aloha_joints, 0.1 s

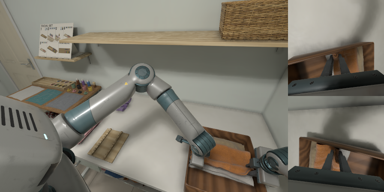R joints 102 48 -116 100 84 -51 -61, 706 -277 868, 36 17 -92, -83 -40 -40, 23. L joints 110 -4 -122 99 86 -68 38, 594 -64 868, 36 17 -92, 83 40 39, 22. Torso joints 643. Base. Camera 145 -215 1533, 55 63 -54, 73 -69 -7
[1.924, -0.076, -2.126, 1.727, 1.500, -1.192, 0.663, 0.18, 1.787, 0.843, -2.029, 1.743, 1.462, -0.888, -1.070, 0.18, 0.643, 0.000, 0.000, 0.000]

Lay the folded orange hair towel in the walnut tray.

[1.910, -0.047, -2.100, 1.711, 1.546, -1.180, 0.605, 0.35, 1.797, 0.818, -2.030, 1.710, 1.527, -0.949, -1.110, 0.35, 0.643, 0.000, 0.000, 0.000]
